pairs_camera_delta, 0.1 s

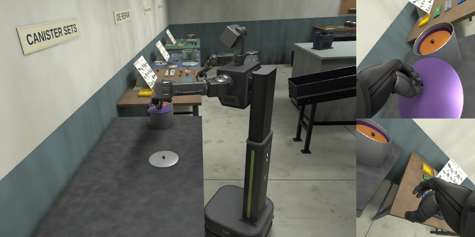R 196 -313 2201, 5 91 41, -94 -10 33, 44, tips 13 11 104, 20 68 105, 5 67 105, -8 34 55, -18 33 50. L -129 -77 1823, 5 91 41, 65 28 -71, 7, tips 13 -27 104, 20 -48 106, 4 -45 106, -8 -35 48, -18 -34 43. Base. Camera 908, -5 -91 -41

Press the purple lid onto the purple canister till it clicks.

R: position x=+0 y=+0 z=+0 thumb thumb_x=+0 thumb_y=+0 thumb_z=+0 ring ring_x=+0 ring_y=+0 ring_z=-1 little little_x=+0 little_y=+0 little_z=+0 | L: position x=-10 y=-41 z=+54 grip=-7 thumb thumb_x=+1 thumb_y=-12 thumb_z=-3 index index_x=-1 index_y=+8 index_z=-3 middle middle_x=+0 middle_y=+4 middle_z=-2 ring ring_x=+0 ring_y=+0 ring_z=-1 little little_x=+0 little_y=+0 little_z=+0 | base forward=+0 left=+0 turn_left=+0.0
